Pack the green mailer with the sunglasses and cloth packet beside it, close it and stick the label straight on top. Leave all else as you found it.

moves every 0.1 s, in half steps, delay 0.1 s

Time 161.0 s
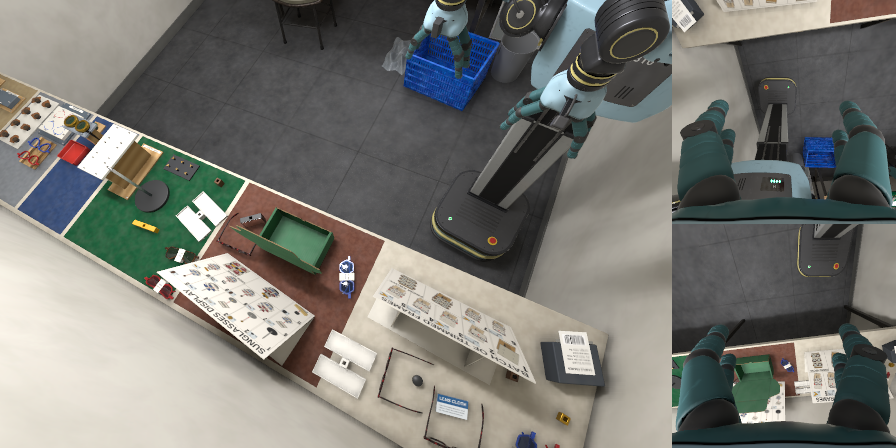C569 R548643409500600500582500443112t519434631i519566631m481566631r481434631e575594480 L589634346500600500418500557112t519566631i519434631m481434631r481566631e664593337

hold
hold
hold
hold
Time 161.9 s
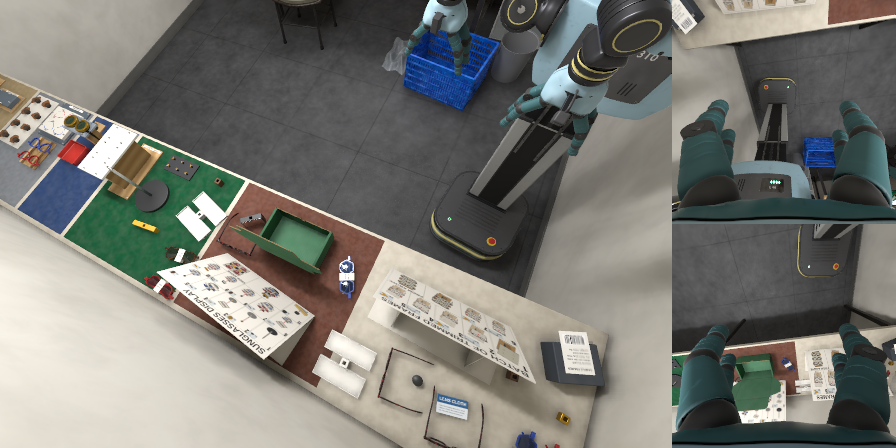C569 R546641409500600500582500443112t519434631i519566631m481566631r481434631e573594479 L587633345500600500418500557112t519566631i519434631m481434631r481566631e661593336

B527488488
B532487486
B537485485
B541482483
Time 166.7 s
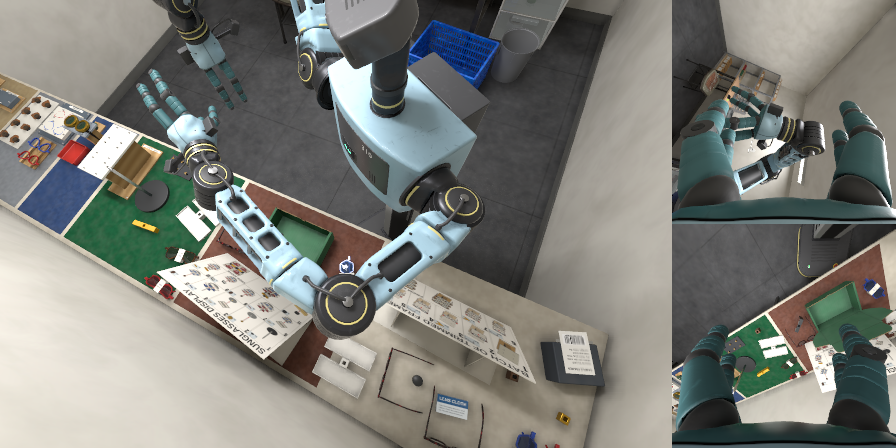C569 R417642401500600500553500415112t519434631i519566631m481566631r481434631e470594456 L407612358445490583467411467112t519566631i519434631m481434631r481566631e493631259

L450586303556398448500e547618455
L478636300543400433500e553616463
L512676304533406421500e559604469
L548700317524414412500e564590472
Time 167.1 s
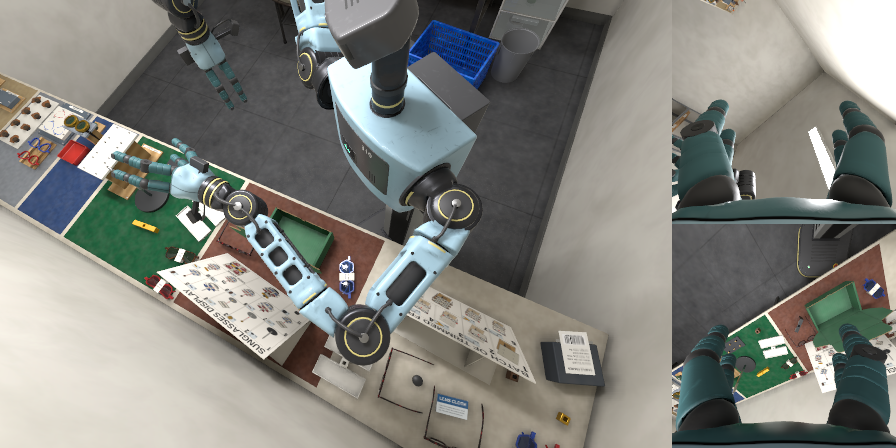C569 R417642401500600500553500415112t519434631i519566631m481566631r481434631e470594456 L397625326407492535477437425112t519566631i519434631m481434631r481566631e501650251

L582708332518422407500e566580478
L613700346514430402500e566564481
L637680363512440399500e564544482
L654652383509450398500e560526480
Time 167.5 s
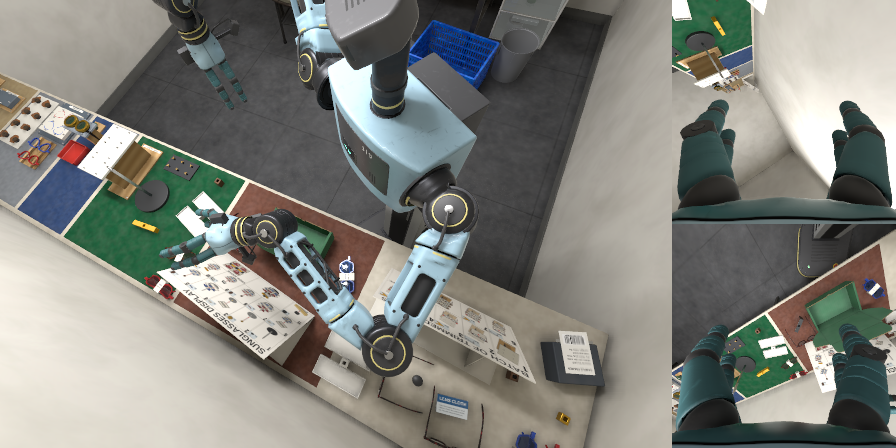C569 R417642401500600500553500415112t519434631i519566631m481566631r481434631e470594456 L409659297408540496485457411112t519566631i519434631m481434631r481566631e512661247

L662622402506462404500e554514482
L658594425504472412500e548514487
L645570444503480423500e539506489
L626548461502488436500e531506492
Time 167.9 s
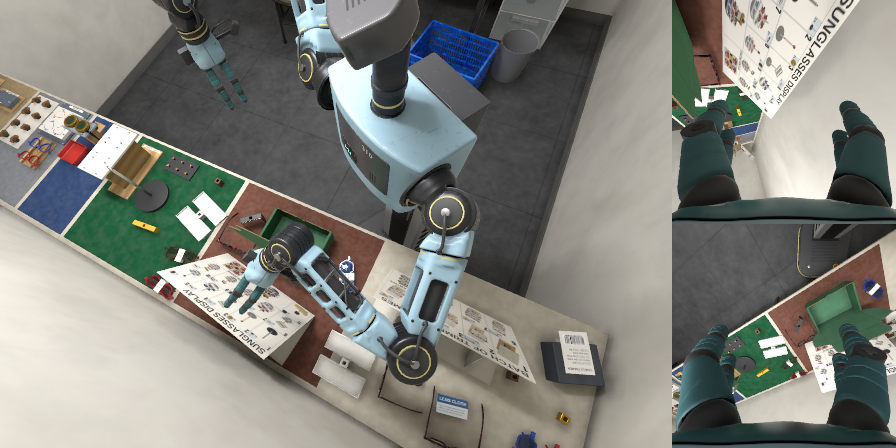C569 R417641401500600500553500415112t519434631i519566631m481566631r481434631e470594456 L435680281442579482485468407112t519566631i519434631m481434631r481566631e522664245

L601530472500492450500e522502493
L571518482501496464500e515502496
L543508491
L522504496500498490500
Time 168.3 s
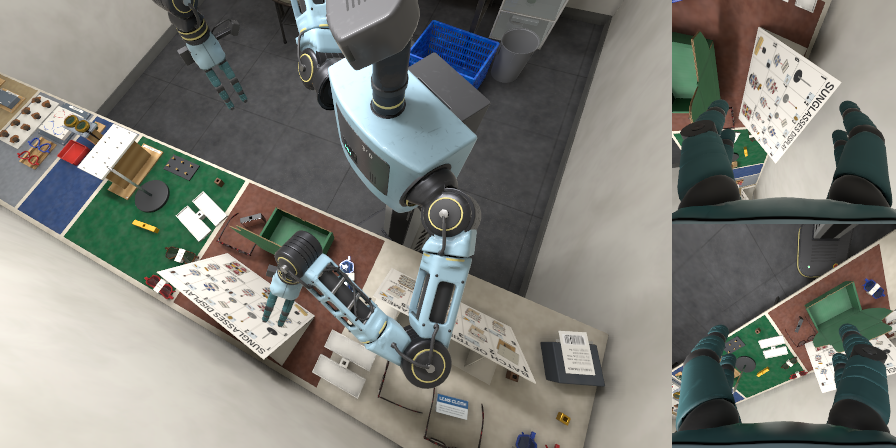C569 R417641401500600500553500415112t519434631i519566631m481566631r481434631e470594456 L450685276465592480481473406112t519566631i519434631m481434631r481566631e525664244

hold
L504500499
hold
hold
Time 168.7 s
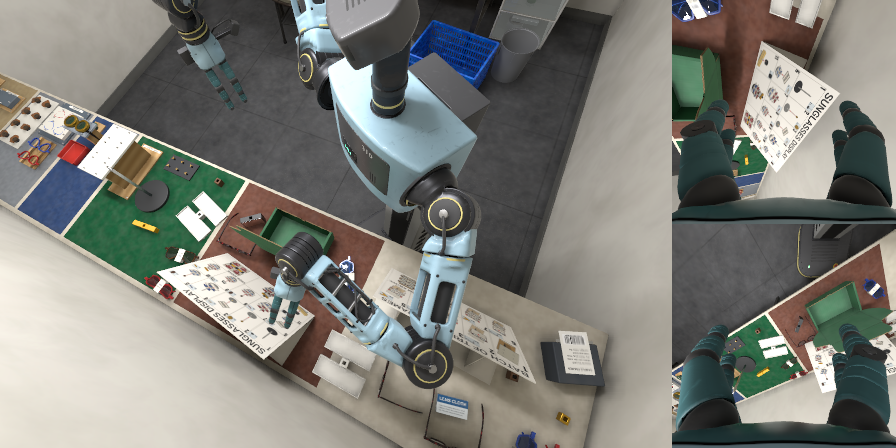C569 R417642401500600500553500415112t519434631i519566631m481566631r481434631e470594456 L452686276468593480481473406112t519566631i519434631m481434631r481566631e525664244

hold
hold
hold
L504498502
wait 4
R502502496496496501500
R500508483486490498500e492508506
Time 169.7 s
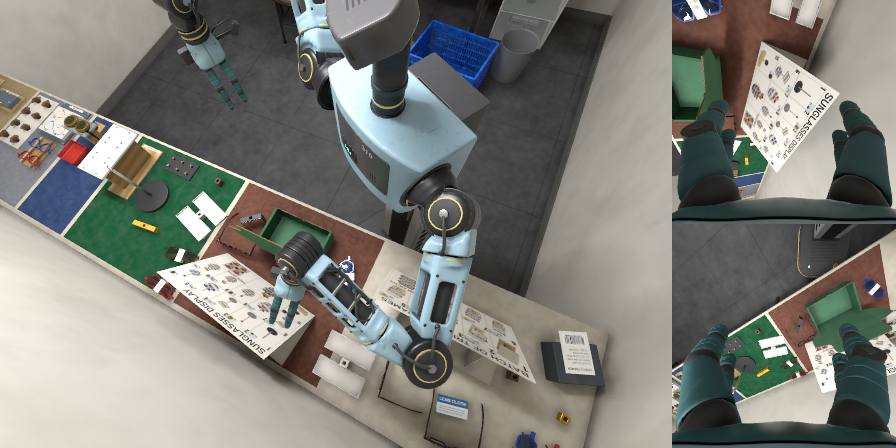C569 R417642401500600500553500415112t519434631i519566631m481566631r481434631e470594456 L452686276468593480481473406112t519566631i519434631m481434631r481566631e525664244

R498516464472478496500e485518514
R496522441455468496500e477528520
R495524416437458499500e470542527
R492520392420450503500e462556533
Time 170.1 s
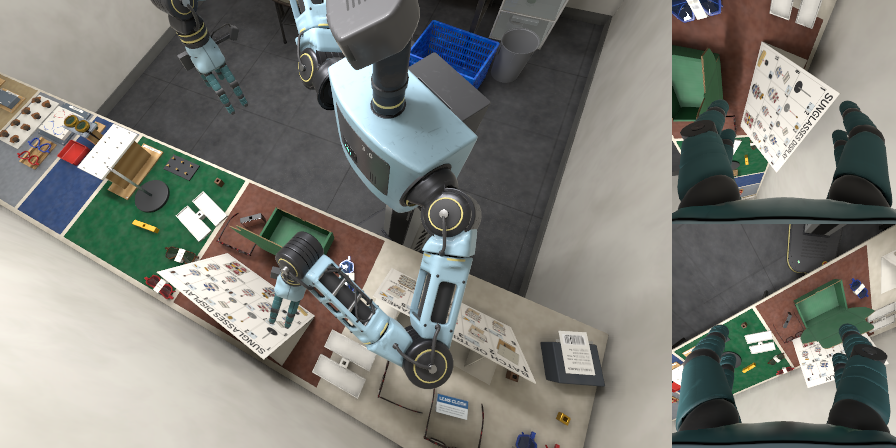C569 R416644394503599483564485424112t519434631i519566631m481566631r481434631e467598459 L452686276468593480481473406112t519566631i519434631m481434631r481566631e525664244

R490508370403446510500e452572536
R487490355389448518500e443586535
R481470347379456528500e435598531
R471452347373470537500e428608521
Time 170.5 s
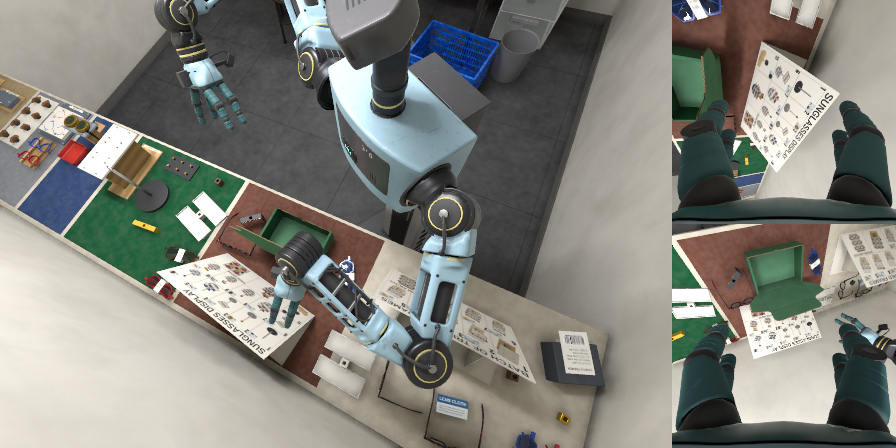C569 R414645372511577437583458463112t519434631i519566631m481566631r481434631e458610464 L452686276468593480481473406112t519566631i519434631m481434631r481566631e525664244

R460442353375490543500e422616509
R446446363383512544500e415624493
R436466373401532541500e409626475
R435502379429548535500e407624455
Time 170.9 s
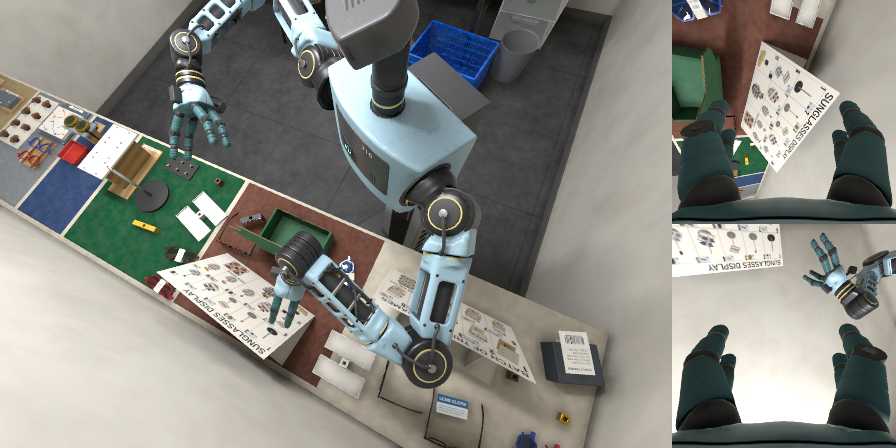C569 R406635347505521402594466497112t519434631i519566631m481566631r481434631e444630464 L452686276468593480481473406112t519566631i519434631m481434631r481566631e525664244

R446552378464558529500e404620434
R474602378502556523500e407612412 L503500498
R504634388534550512500
R519634418548548491500
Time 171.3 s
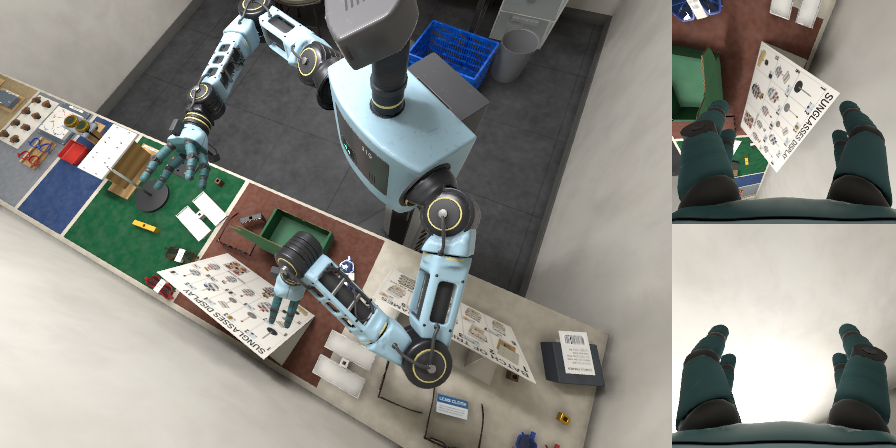C569 R397640330478497403595479479112t519434631i519566631m481566631r481434631e433644456 L452686276468593480481473406112t519566631i519434631m481434631r481566631e525664244

R521614457548552474500e446542421
R520590493545556467500e455524426
R518574517542558466500e459512428
R514570532544556465500e463512427
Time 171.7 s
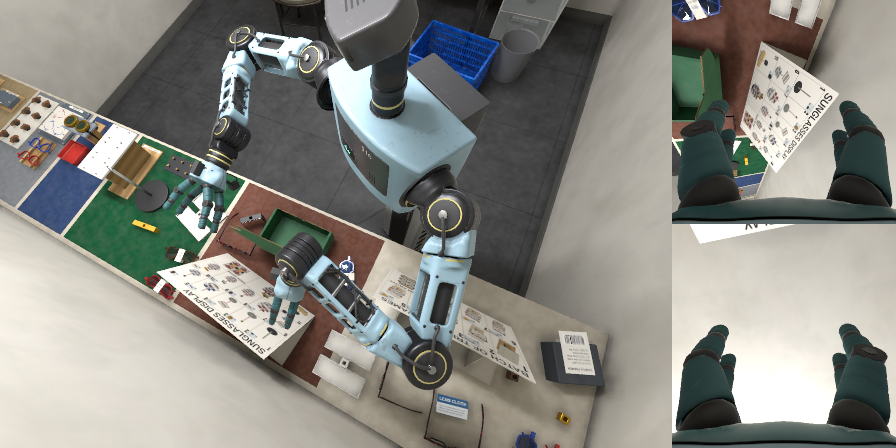C569 R398662320450527418580479444112t519434631i519566631m481566631r481434631e421654441 L452686276468593480481473406112t519566631i519434631m481434631r481566631e525664244

R511574539550550460500e469522421
R518576541558540454500e475536416
R534572542563528451500e481542417
R549564543563516451500e487542422
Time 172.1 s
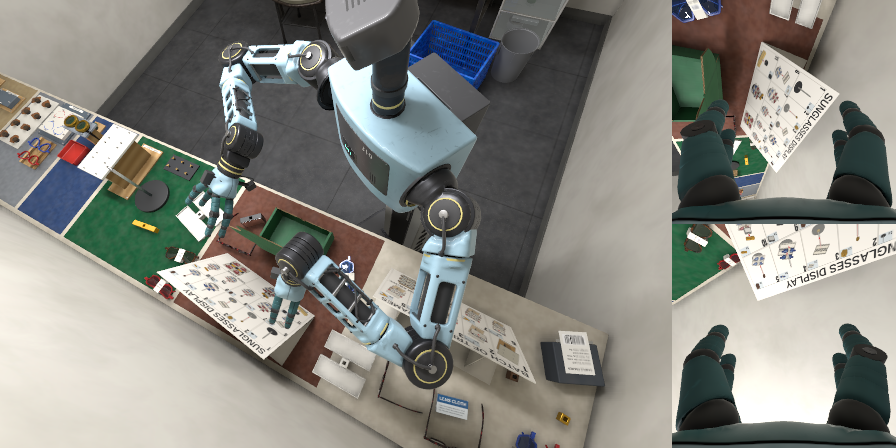C569 R400675327441559445557483420112t519434631i519566631m481566631r481434631e417659429 L452686276468593480481473406112t519566631i519434631m481434631r481566631e525664244

R557550543559506451500e493540430
R557536540551498457500e499536441
R552524536541496465500e501530452
R541514529532494473500e501522464
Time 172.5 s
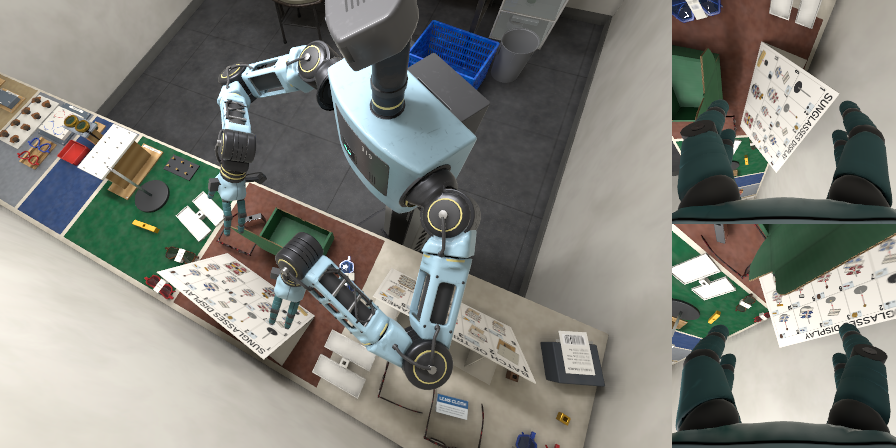C569 R408683333456584468551494414112t519434631i519566631m481566631r481434631e416663421 L452686276468593480481473406112t519566631i519434631m481434631r481566631e525664243

R530508520521496482500
hold
R508500504506498495500
hold
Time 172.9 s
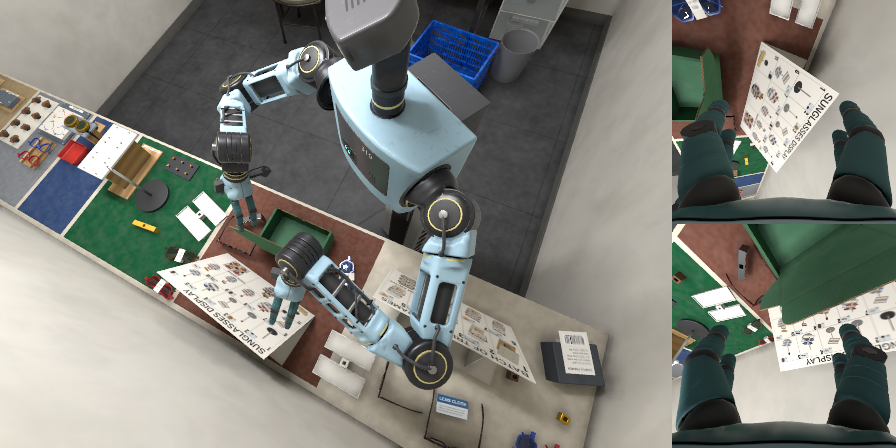C569 R413686337468592479553500415112t519434631i519566631m481566631r481434631e416666416 L452686276468593480481473406112t519566631i519434631m481434631r481566631e525664243

hold
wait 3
R502498503
hold
hold
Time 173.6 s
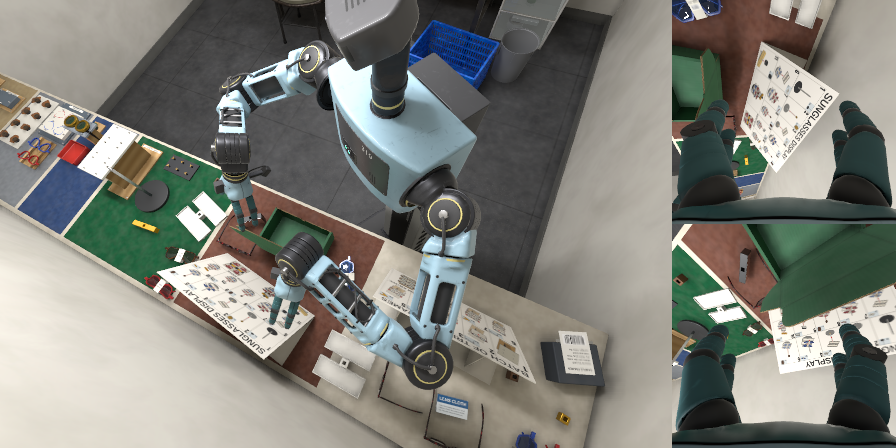C569 R414686337468593480554500416112t519434631i519566631m481566631r481434631e416666416 L452686276468593480481473406112t519566631i519434631m481434631r481566631e525664243

hold
L531512472502500493500t500497500i500504500m500504500r500496500e544478482
L560524443506500488500t500490501i500509501m500509501r500491501e588466474
L583534421509500486500t500492503i500513504m500513504r500487504
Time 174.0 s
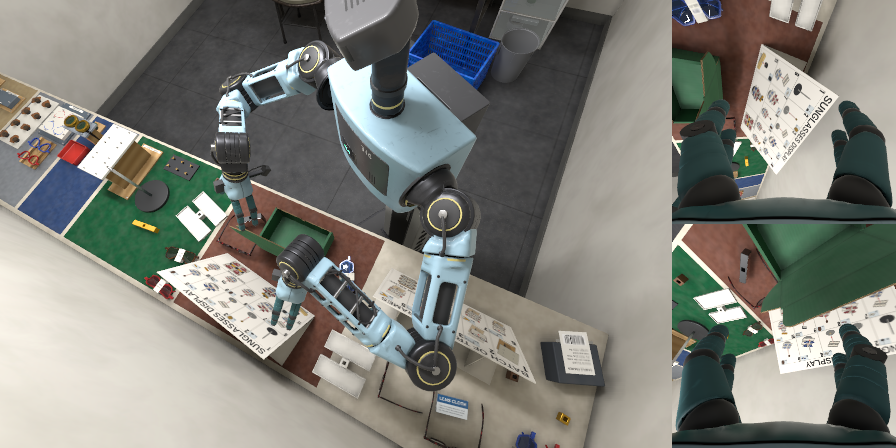C569 R413686338469593480554500416112t519434631i519566631m481566631r481434631e416666416 L456687272471594481480474405108t519562632i519438631m481438632r481562631e531662241

L594536412511500484500t500497500i500503500m500503500r500497500
L595538410511500484500t500499499i500501499m500501499r500499499
L593538411511500484500t500500498
L592540412508498484500t500498499i500501499m500501499r500499499
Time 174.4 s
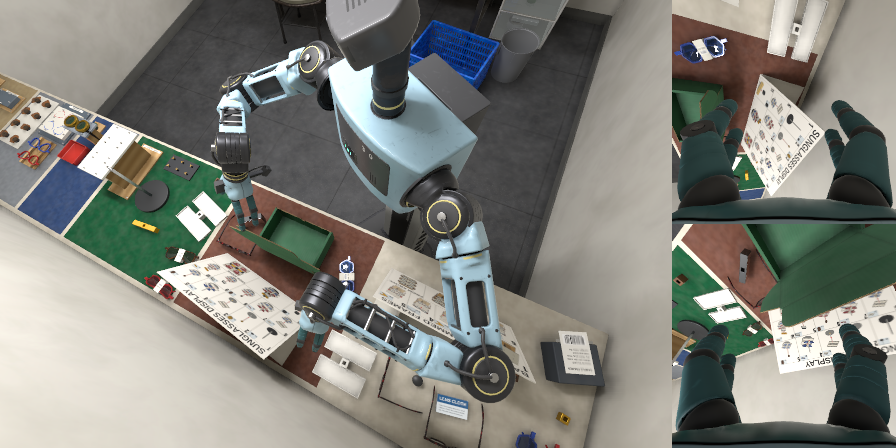C569 R414686337468593480554500416112t519434631i519566631m481566631r481434631e416666416 L471694257479597487478483404099t519558632i519443632m481443632r481557632e553654240

L593540414508498484500t500496499i500503499m500503499r500497499
L595544417508500487500t500496501i500506501m500506501r500494501
L596546421508500487500t500484501i500525501m500525501r500475501
L598550427506500488500t500495501i500506501m500506501r500494501
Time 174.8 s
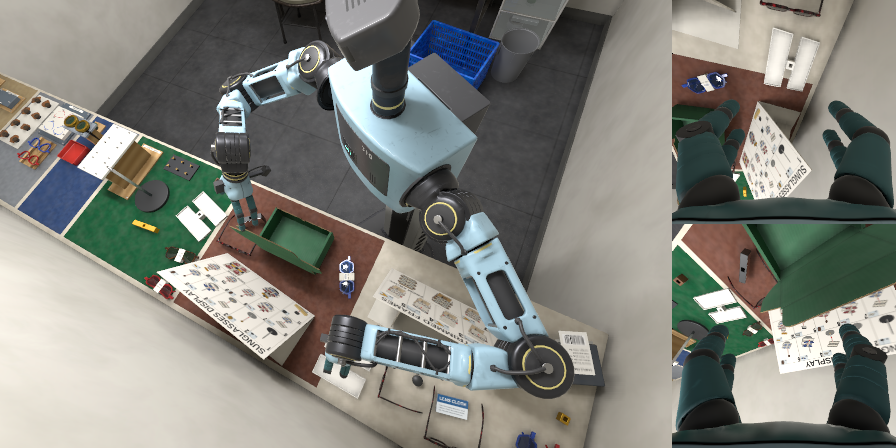C569 R414686337469593480554500416112t519434631i519566631m481566631r481434631e416666416 L484701245486599492477489403090t519553632i519447632m481447632r481553632e566646242

L599554432504498489500t500503499i500495499m500495499r500505499
L601556435504498492500i500488498m500488498r500512498
L602560439502500493500
L604562442502500493500
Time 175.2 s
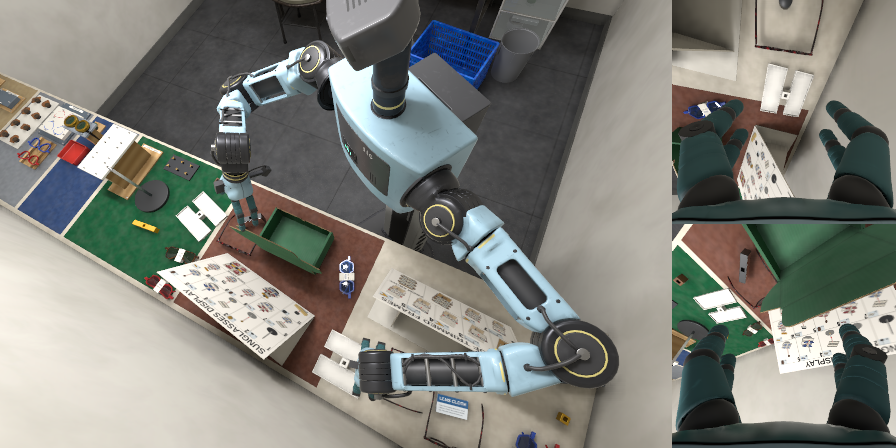C569 R414686337468593480554500416112t519434631i519566631m481566631r481434631e416666416 L502711232492600495477494403090t519553631i519447632m481447632r481553631e578633248

L604566445
L605566447501500494500
L603566448502500496500
L603566448502500496500
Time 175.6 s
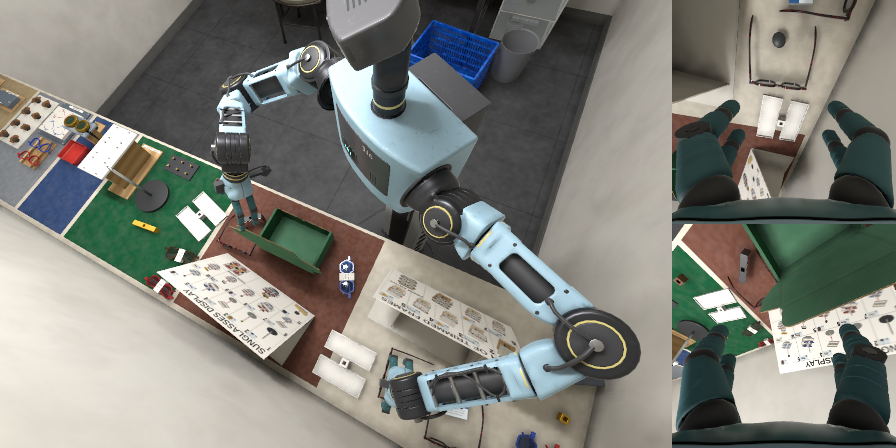C569 R414686337468593480554500416112t519434631i519566631m481566631r481434631e416666416 L519723222494600497476496403091t519554631i519446631m481446631r481554631e581627251

L603568448501500494500
L603568448501500494500
L603568448501500494500
L603566448
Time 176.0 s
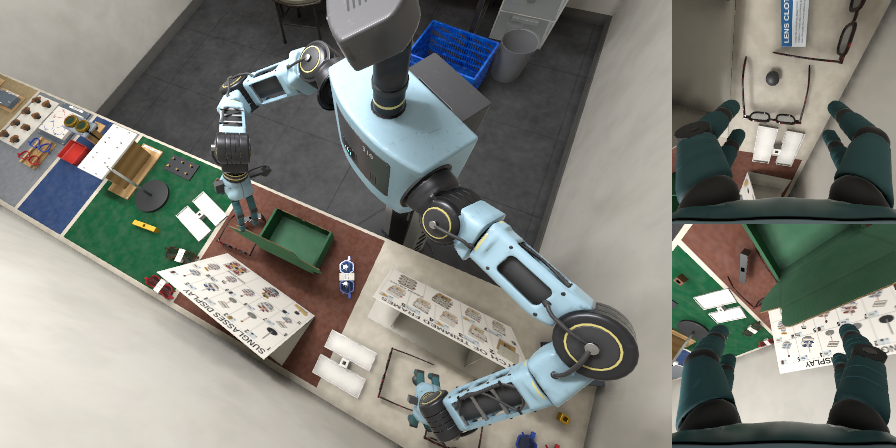C569 R414686337468593480554500416112t519434631i519566631m481566631r481434631e416666416 L536734213497600499476498403091t519554631i519446631m481446631r481554631e581628251

L603566448501498494500
L603566448
L599564452501500494500
L571544465
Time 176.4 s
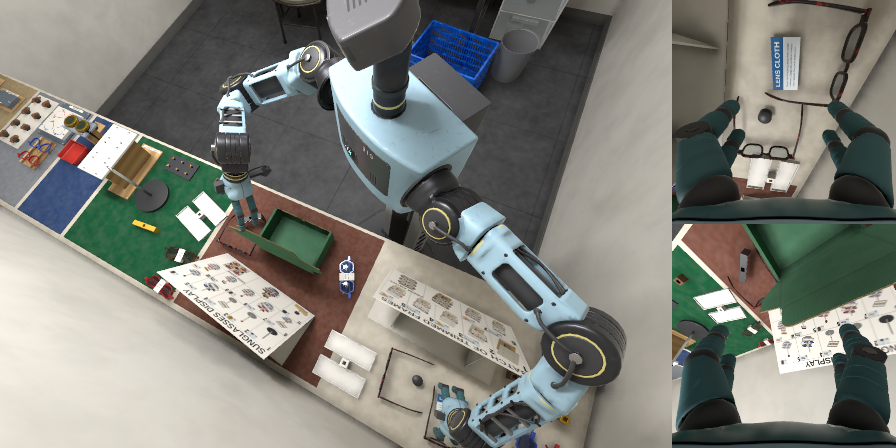C569 R414686337468593480554500416112t519434631i519566631m481566631r481434631e416666416 L552746204499600500477500403091t519554631i519446631m481446631r481554631e580634249

L538524481
hold
hold
hold
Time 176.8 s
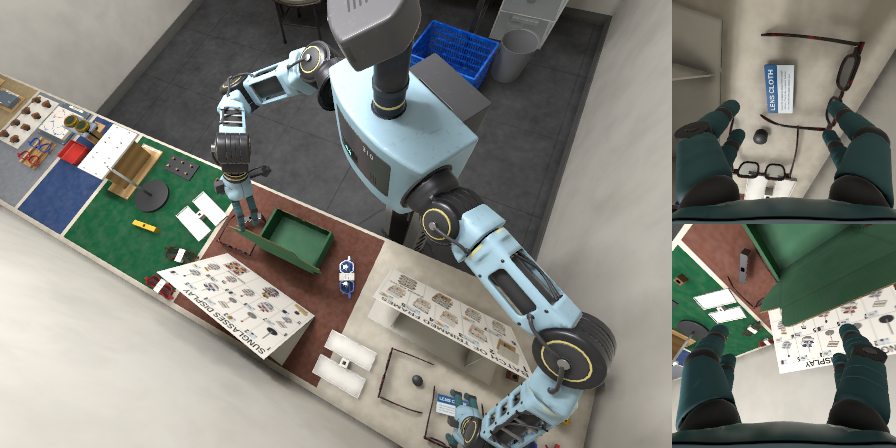C569 R414686337468593480554500416112t519434631i519566631m481566631r481434631e416666416 L557749201500600500476500403091t519554631i519446631m481446631r481554631e579637248

hold
hold
L500498503
L498498504
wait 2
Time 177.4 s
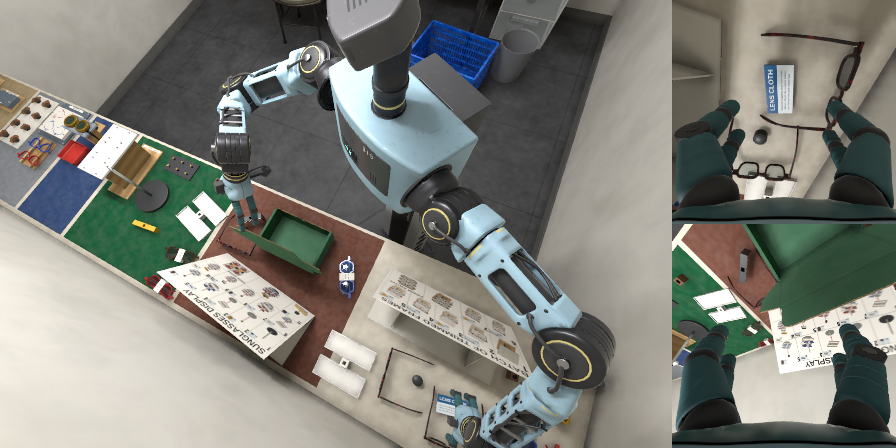C569 R414686337468593480554500416112t519434631i519566631m481566631r481434631e416666416 L557749201500600500476500403091t519554631i519446631m481446631r481554631e579637248

hold
hold
L506540508500498500500t500495500i500505500m500505500r500495500
L511580512
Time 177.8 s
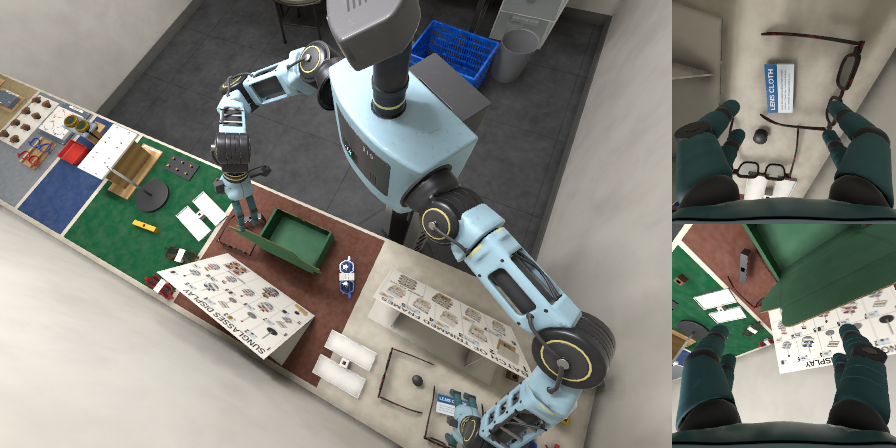C569 R414686337468593480554500416112t519434631i519566631m481566631r481434631e416666416 L557749201500600500476500403091t519553631i519446631m481446631r481554631e579637248

L514604512500498500500t500495500i500505500m500505500r500495500
L513604510t500495500i500505500m500505500r500495500
L509590508t500495500i500505500m500505500r500495500
L506572508t500495500i500505500m500505500r500495500
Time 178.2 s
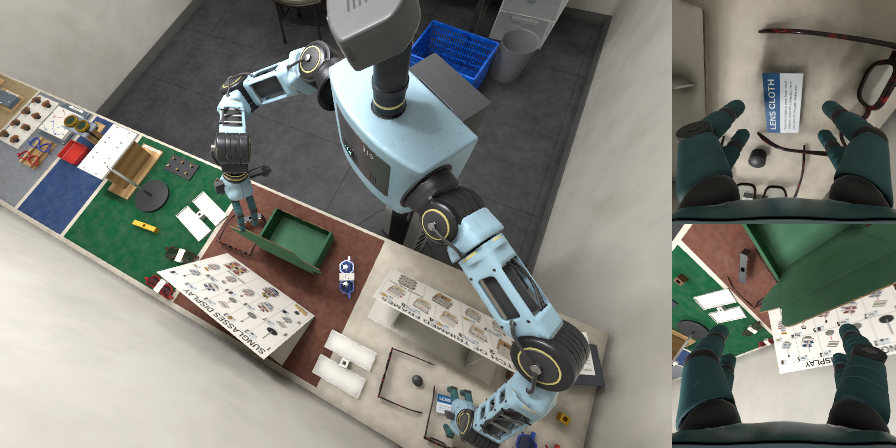C569 R414686337468593480554500416112t519434631i519566631m481566631r481434631e416666416 L559767203500600501478501403077t519546631i519453631m481453631r481547631e573650246

L502544506t500495500i500505500m500505500r500495500
Lt500495500i500505500m500505500r500495500
L501506502t500495500i500505500m500505500r500495500
Lt500495500i500505500m500505500r500495500
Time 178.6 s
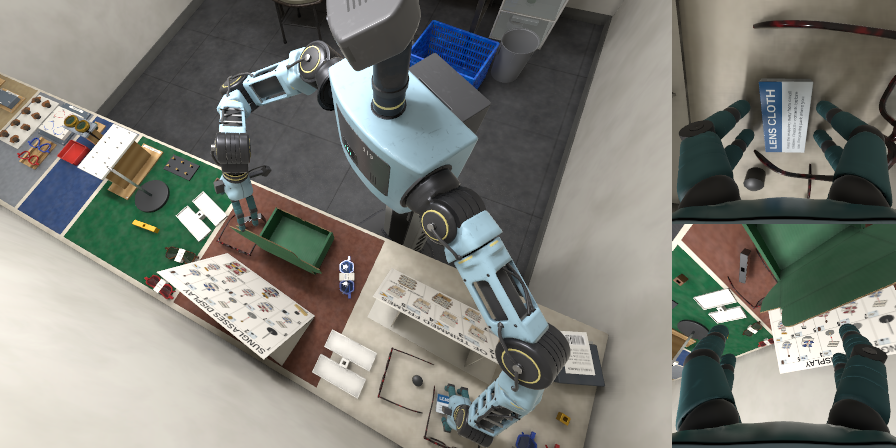C569 R414686337468593480554500416112t519434631i519566631m481566631r481434631e416666416 L559773203500600500477500403065t519540631i519458631m481458631r481542631e571655246

Lt500495500i500505500m500505500r500495500
Lt500495500i500505500m500505500r500495500
Lt500495500i500505500m500505500r500495500
Lt500495500i500505500m500505500r500495500
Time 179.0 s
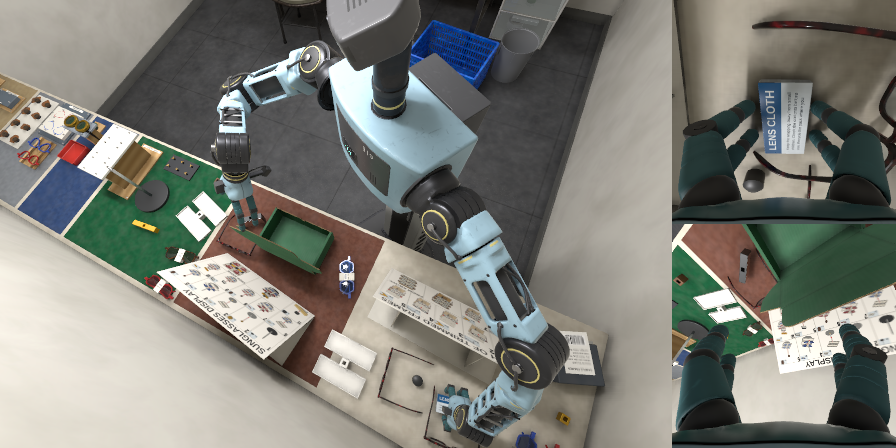C569 R414686337468593480554500416112t519434631i519566631m481566631r481434631e416666416 L559773203500600500477500403054t519534631i519464631m481464631r481536631e571655246

L500498503500498500500t500495500i500505500m500505500r500495500
Lt500495500i500505500m500505500r500495500
Lt500499500i500501500m500505500r500495500
L501494502m500501500r500495500
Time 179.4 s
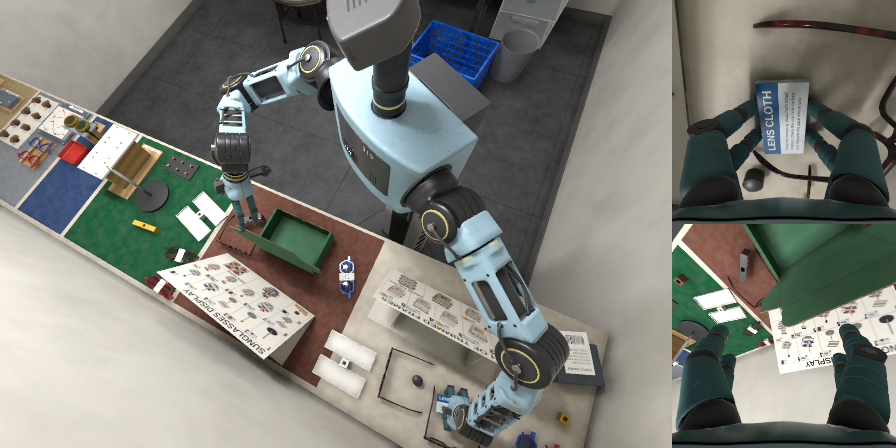C569 R414686337468593480554500416112t519434631i519566631m481566631r481434631e416666416 L559773203500600500478500402047t519530631i519467631m481468631r481532631e571655246

L501476502t500497500i500504500m500503500r500497500
L501452502t500493499i500509499m500508499r500493499
L500416503t500490498i500515497m500514497r500488497
L498390507i500515497m500515497r500487497
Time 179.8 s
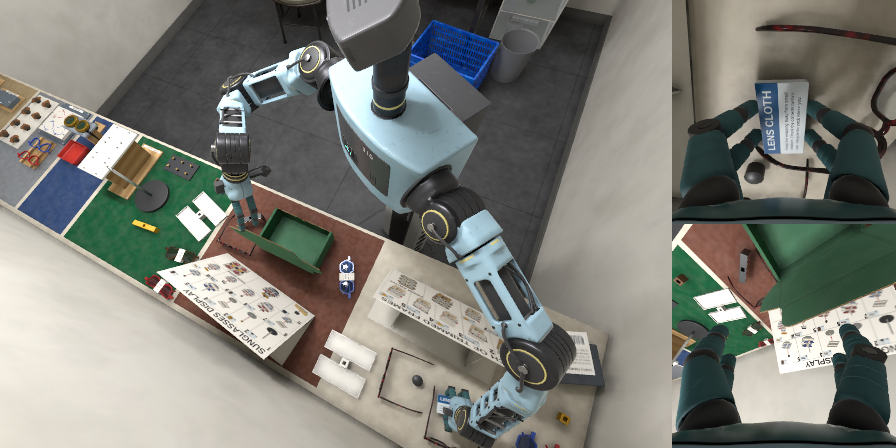C569 R414686337468593480554500416112t519434631i519566631m481566631r481434631e416666416 L559768203500600500478500402046t519529631i519467631m481468631r481531631e572652246

L486378515500498503500
L471382524500494503500e538412524
L447398539499490506500e532426526
L425414553499484508500e528440527
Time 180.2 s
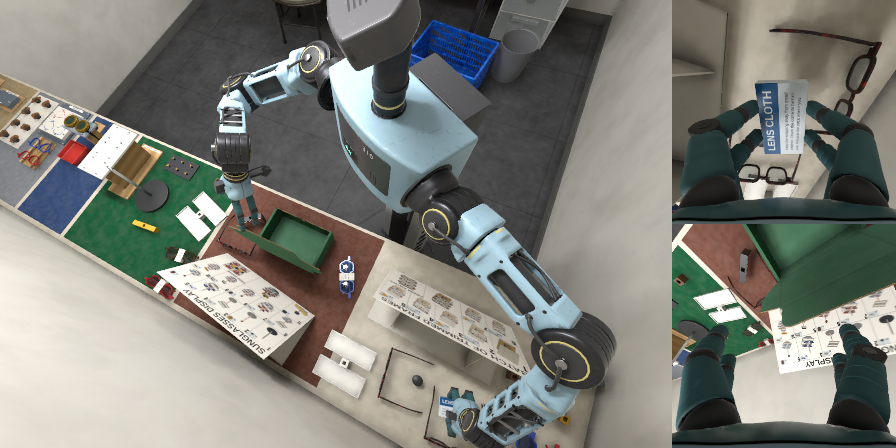C569 R414686337468593480554500416112t519434631i519566631m481566631r481434631e416666416 L555748206499600499481499402044t519529631i519468631m481469631r481530631e580634249

L409426565500480510500
L400432570501480512500
L396436575500478513500
L395438576500478513500
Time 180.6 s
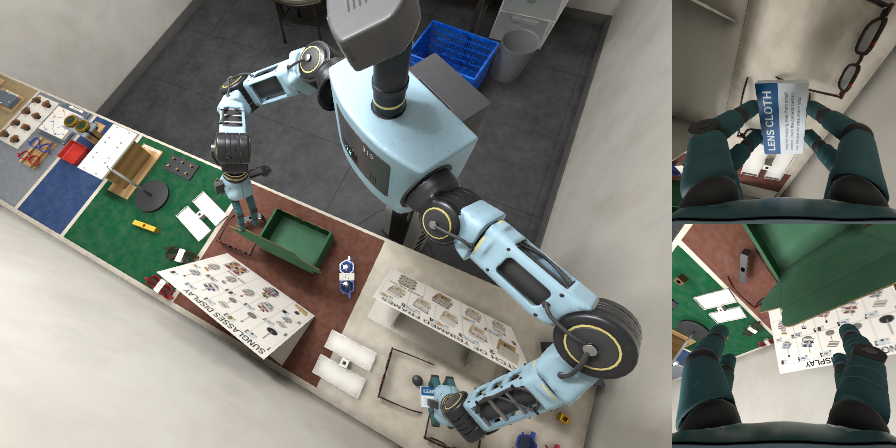C569 R414686337468593480554500416112t519434631i519566631m481566631r481434631e416666416 L539736216493600498492497400044t519529631i519468631m481469631r481530631e583626253

L395438576500478513500
L395438576500478513500
L395438576498478511500
L395438576498478511500
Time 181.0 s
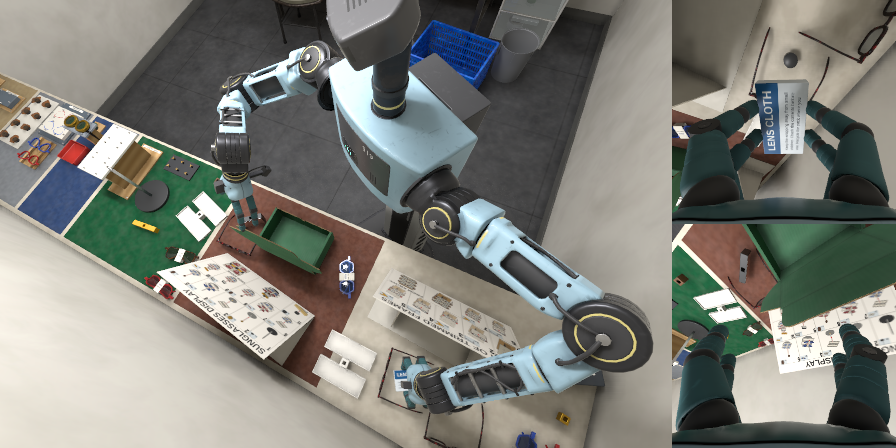C569 R414686337468593480554500416112t519434631i519566631m481566631r481434631e416666416 L524727227488599496504496400044t519529631i519468631m481469631r481530631e583623254

L393438574500478513500
L395438573500478513500
L396438575500478513500
L398438574500478513500
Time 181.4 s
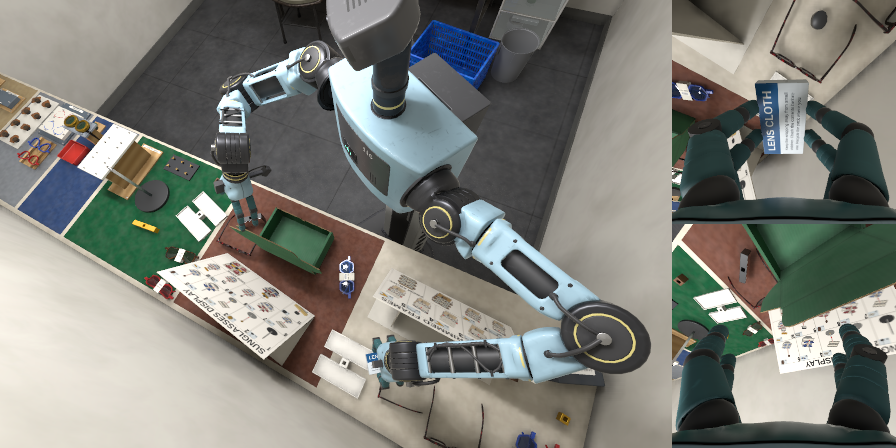C569 R414686337468593480554500416112t519434631i519566631m481566631r481434631e416666416 L504716240482598493518496402044t519529631i519468631m481469631r481530631e582626252

L397438572497478512500
L397438572498478511500
L395438573497478512500
L395438573500478513500
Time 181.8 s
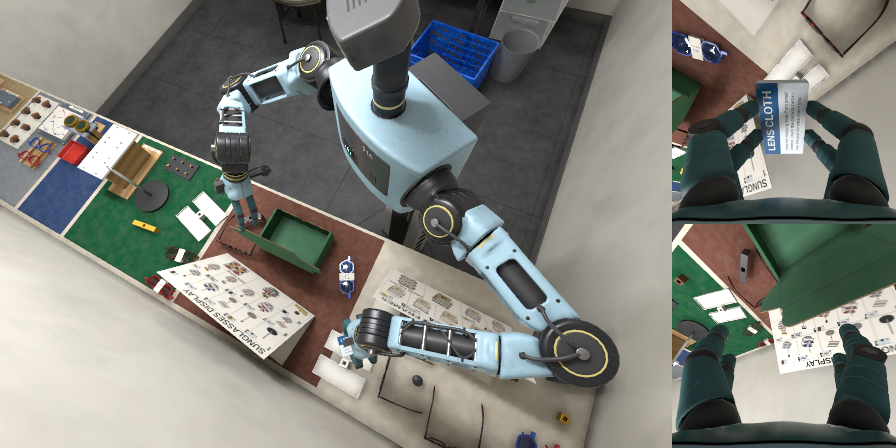C569 R414686337468593480554500416112t519434631i519566631m481566631r481434631e416666416 L487706252478597489530496405044t519529631i519468631m481469631r481530631e574639245

L396438575498478514500e384608464
L396436575500478513500
L396436575497480512500
L396438575497480512500
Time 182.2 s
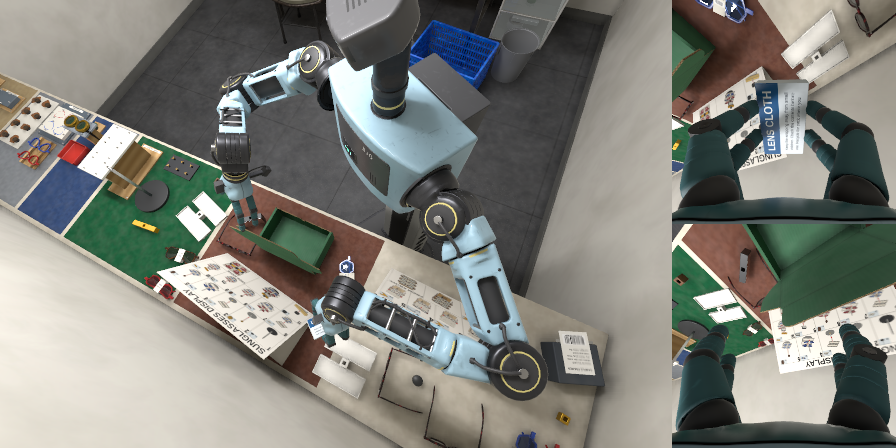C569 R414686337468593480554500416112t519434631i519566631m481566631r481434631e416666416 L470696264473595485542498409044t519529631i519468631m481469631r481530631e553657240

L396438575497478512500
L402440573498480511500e342514515
L431456554499486508500e390492512
L464476532
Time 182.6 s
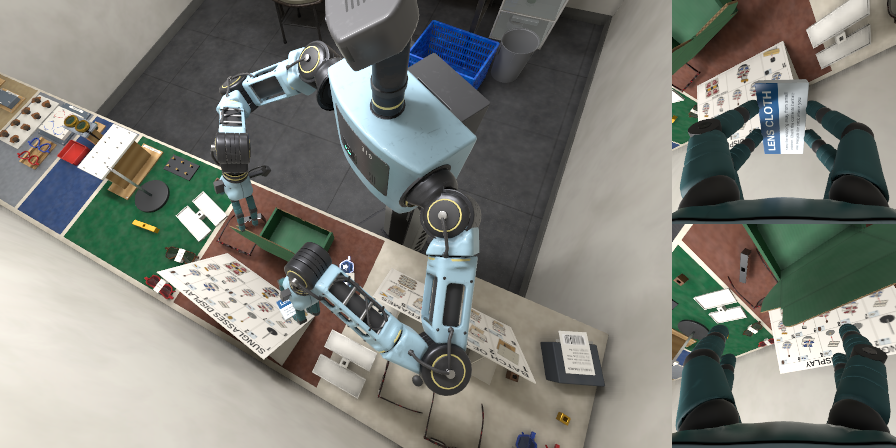C569 R413686337468593480554500416112t519434631i519566631m481566631r481434631e416666416 L454687275469593481552499415044t519529631i519468631m481469631r481530631e528662242

hold
L501496504
L503498500
hold
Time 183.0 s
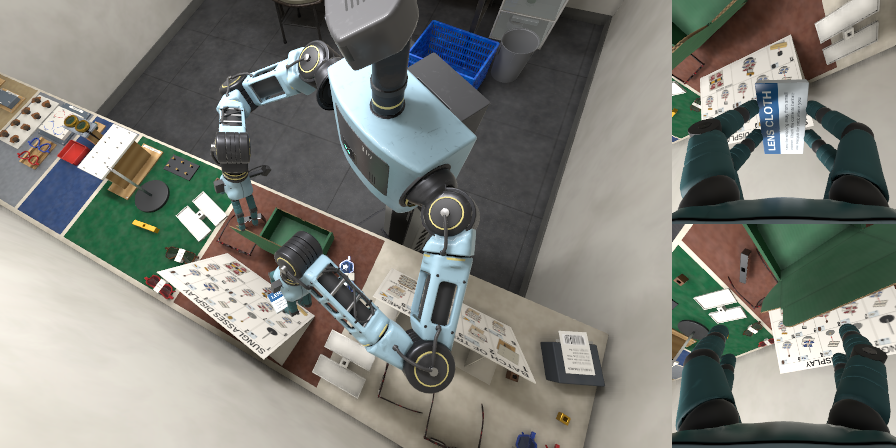C569 R414686337468593480554500416112t519434631i519566631m481566631r481434631e416666416 L452685276468593480553500415044t519529631i519468631m481469631r481530631e525661242

B501498502
B502494509
B503488520
B504482531
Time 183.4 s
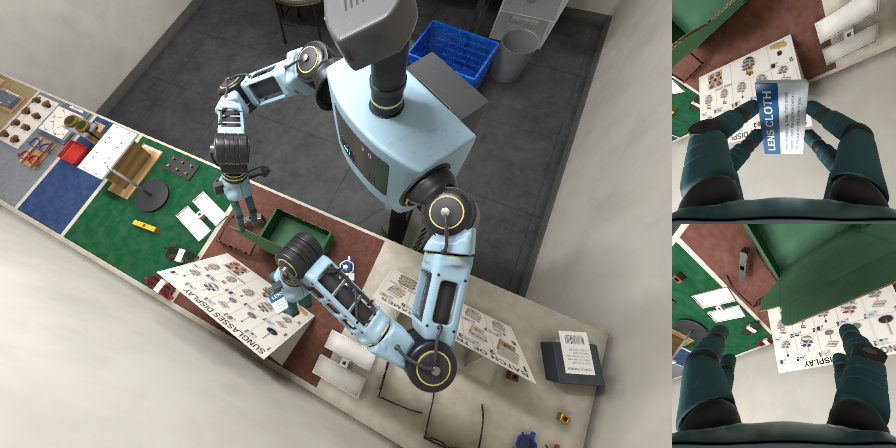C569 R413686335469593479556500417112t519434631i519566631m481566631r481434631e413666415 L453686275469593479556500417044t519529631i519468631m481469631r481530631e527661244

B506475541
B508470550
B510465558
B511462564
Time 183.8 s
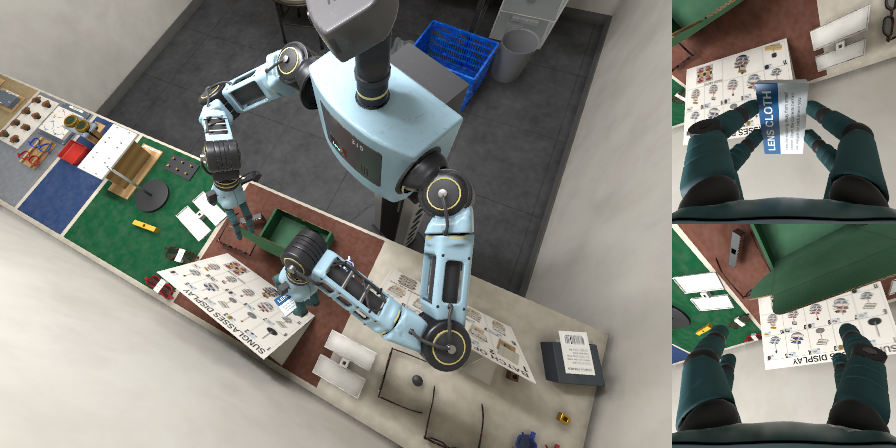C569 R408685328472593475568500426112t519434631i519566631m481566631r481434631e397666406 L457685275472593475567500426044t519529631i519468631m481469631r481530631e535661255

B512459569
B513456574
B514454577
B514454578
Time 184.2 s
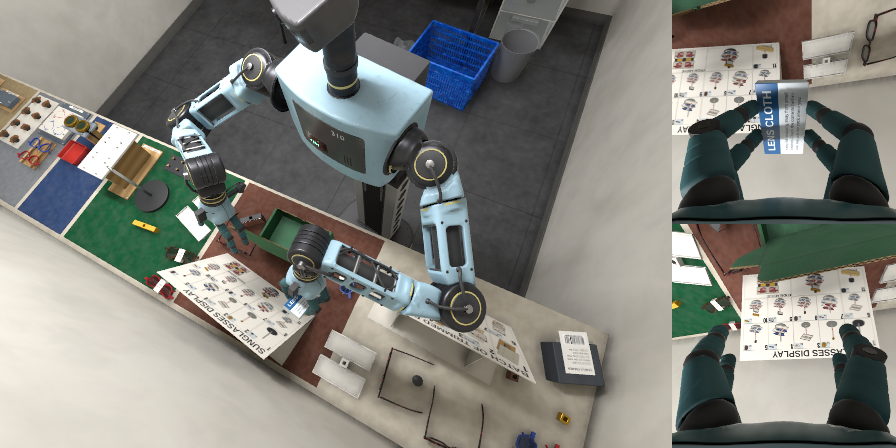C569 R404686316479593469582500443112t519434631i519566631m481566631r481434631e375666389 L463686274479593469582500443044t519529631i519468631m481469631r481530631e544661272

B514454578
B513455576
B512457572
B512460568
